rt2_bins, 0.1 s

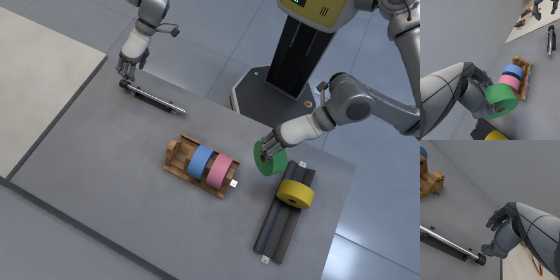R 666 -359 952, 17 -17 -97, 98 9 16, 43, tips 14 21 134, 25 80 135, 6 80 135, -11 82 131. L 649 181 1017, 21 -7 -98, -79 57 -21, 42, tips 14 -22 134, 25 -80 136, 7 -80 136, -11 -81 131. Base. Camera 985 186 1734, -31 -22 -92, -59 81 1

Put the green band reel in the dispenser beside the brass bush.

0 129 118 118 113 128 129 150 128 128 128 128 128 128 128 128 128 128 128 128 135 112 128 135 123 116 188 128 128 128 128 128 128 128 128 128 128 128 128 128 128 128
